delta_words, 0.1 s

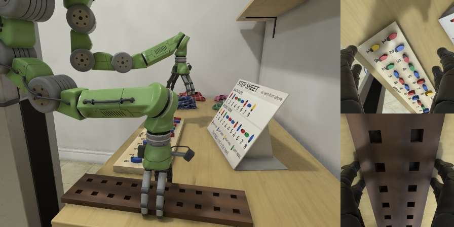R -27 361 493, 0 100 0, -17 0 -99, 119, tips 18 -68 148, 18 67 148, -18 67 147, -18 -67 147. L 53 190 1114, 0 100 0, 74 0 -68, 126, tips 18 74 147, 18 -74 147, -18 -74 147, -18 74 147. Base. Camera 379, 0 27 96, 100 -1 0

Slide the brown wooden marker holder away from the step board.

R right 0 close 20t500525502i500459501m500460501r500540500 L right 0 B500500500
